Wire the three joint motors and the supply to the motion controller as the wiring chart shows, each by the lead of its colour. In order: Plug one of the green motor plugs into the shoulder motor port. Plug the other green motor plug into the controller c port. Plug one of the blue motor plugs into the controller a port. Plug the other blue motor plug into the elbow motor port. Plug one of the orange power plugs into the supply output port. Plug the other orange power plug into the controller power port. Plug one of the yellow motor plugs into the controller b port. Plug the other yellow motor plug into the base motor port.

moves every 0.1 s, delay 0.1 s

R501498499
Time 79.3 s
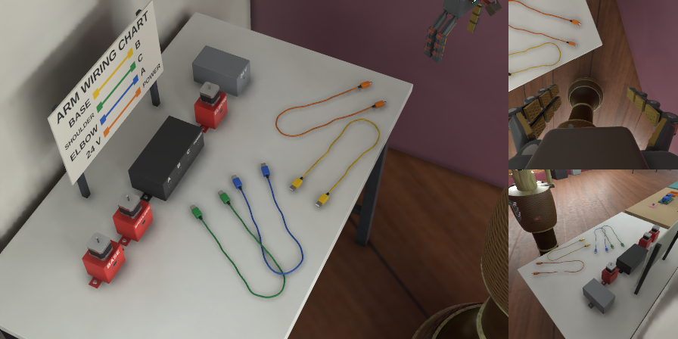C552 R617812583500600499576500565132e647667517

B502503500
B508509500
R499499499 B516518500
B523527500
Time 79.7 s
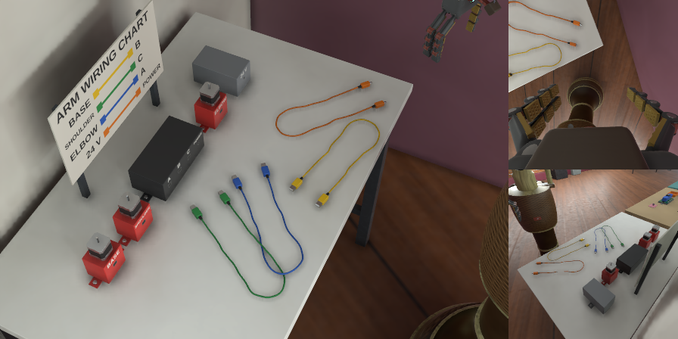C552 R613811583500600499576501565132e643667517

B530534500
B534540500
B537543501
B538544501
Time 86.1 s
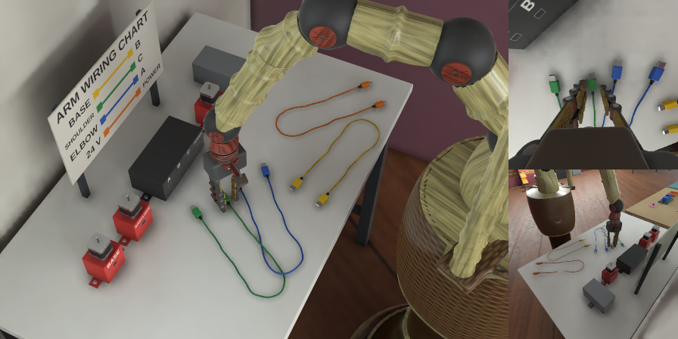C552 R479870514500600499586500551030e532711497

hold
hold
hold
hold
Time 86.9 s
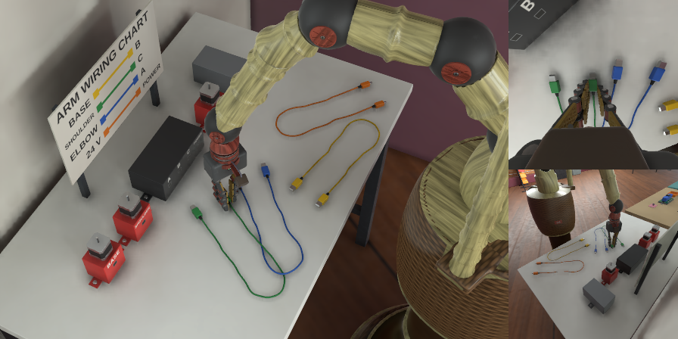C552 R479871514500600499586501551016e532711497

R501491500
R501480500
R497467495500498500500
R492459488500494500500
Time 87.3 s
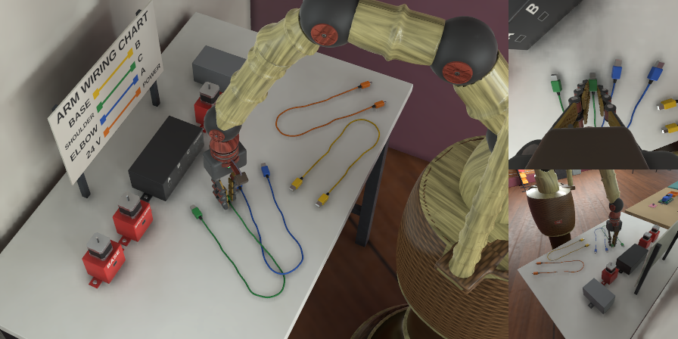C552 R479866514499600500586501551015e534706496

R481463476501488500500
R469478464501481500500
R462495456500477499500
R459503453500475499500
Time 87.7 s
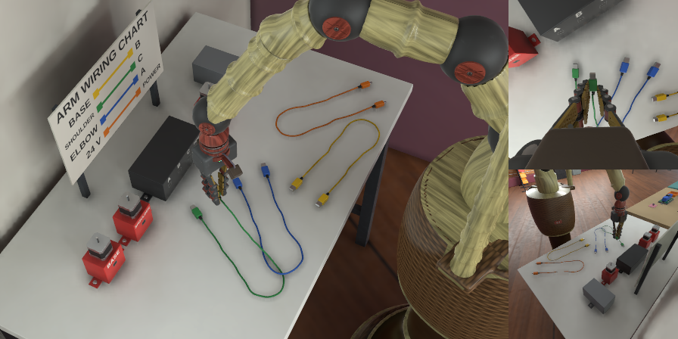C552 R470855503499600501574500567015e532703487

R460505458499477500500
R461505465499480501500
R464507478499484502500
R468509491500490502500
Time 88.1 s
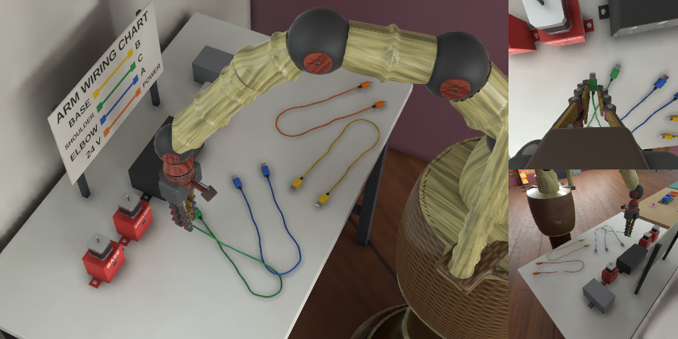C552 R452858488501600500551500586015e524713479

R475509500500495501500
R482507505
R490504505
hold
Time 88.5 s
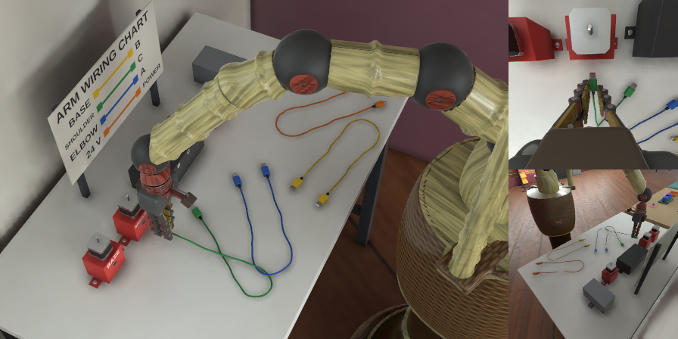C552 R442862488501600500545500589015e520721479

hold
R502497499500500501500
hold
hold
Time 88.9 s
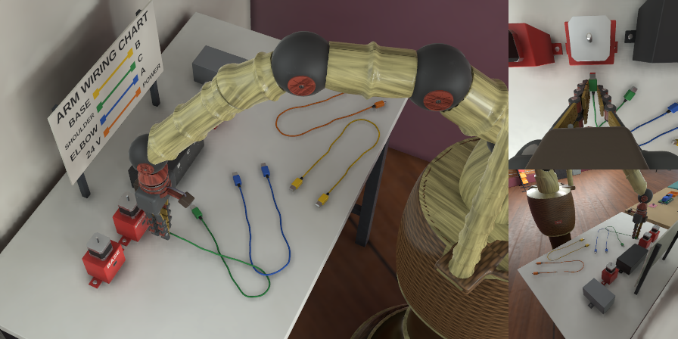C552 R442862488499600500545500589015e520721479

hold
R499498501
R497498501
R496498502
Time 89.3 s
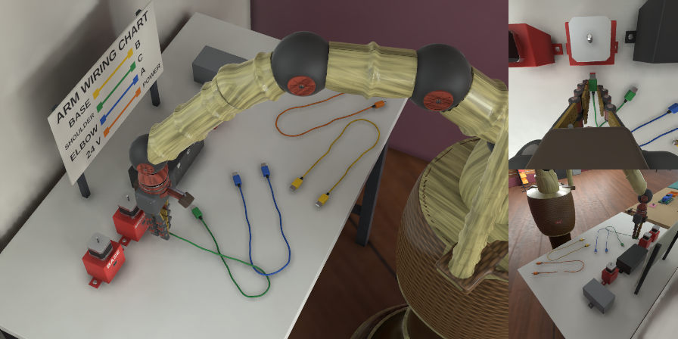C552 R441862488499600500545500589015e520721479

R497499502
R497498503
R496498502
R496497502
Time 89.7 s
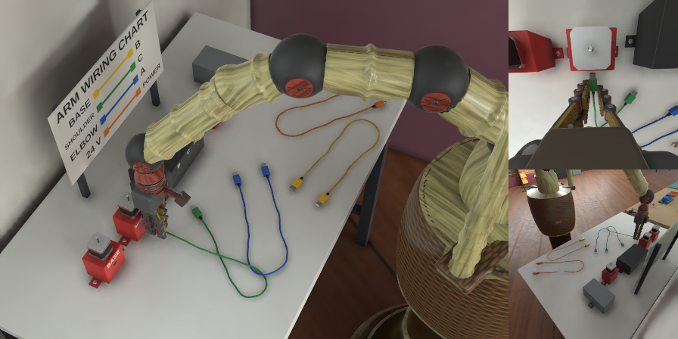C552 R439862489499600500545500589015e519723480

R497498502
R497498503
R496498503
R496498503
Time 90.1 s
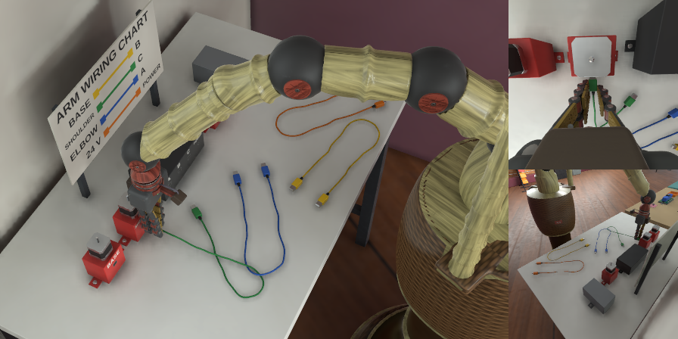C552 R437863490500600500545500589015e518724480

R495498503
R494497503
R494497503
R493496504
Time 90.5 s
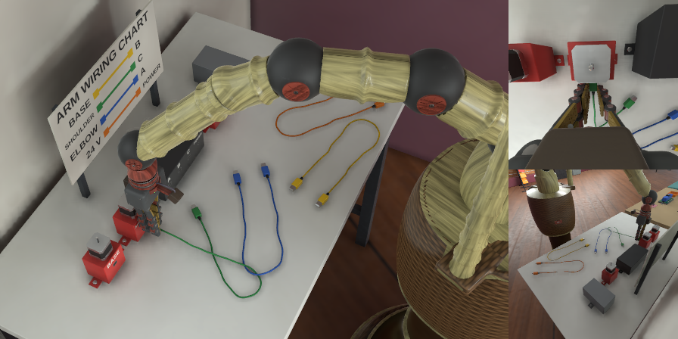C552 R436862491500600500545500589015e517726481

R492496504
R490496505
R490496505
hold
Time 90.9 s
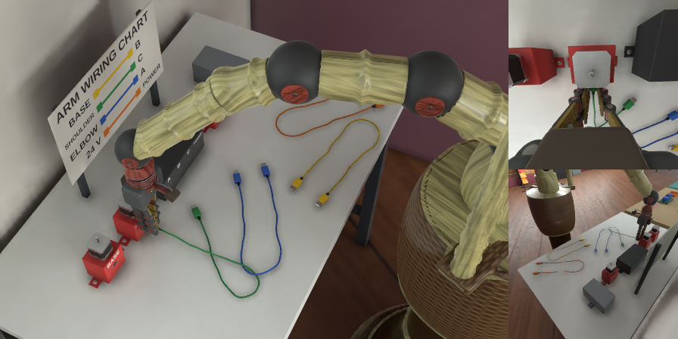C552 R435862491501600499545500590015e517728481

hold
R494496503
R496496502
R498496501
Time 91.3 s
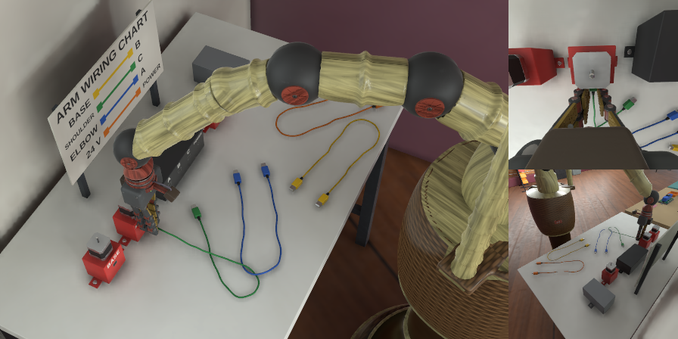C552 R435862491501600499545500590015e517728481

R500497500
R502497500
R504498499
hold
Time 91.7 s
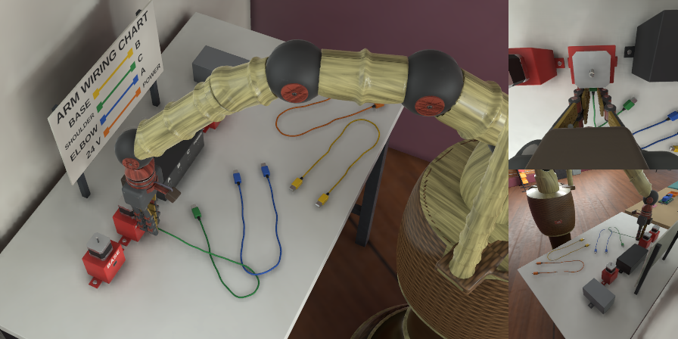C552 R435863491500600500545500589015e517726481

hold
hold
R504497499500500500520
hold
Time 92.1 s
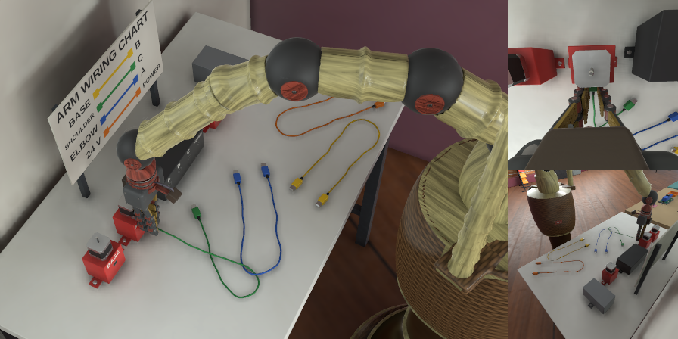C552 R435863491499600500545500589015e518726481

hold
hold
R501498500
hold
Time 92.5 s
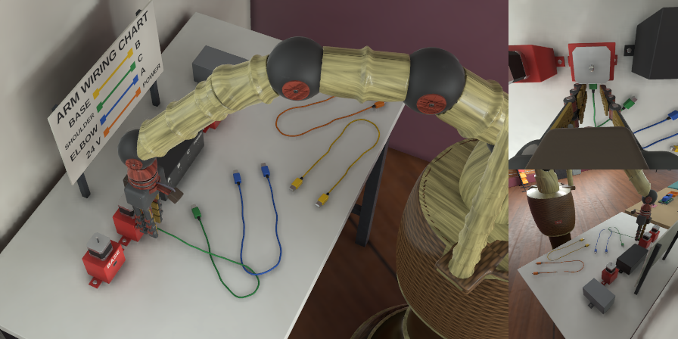C552 R436862491499600500545500590036e518725481

hold
hold
R503492500500501500500
R505482500
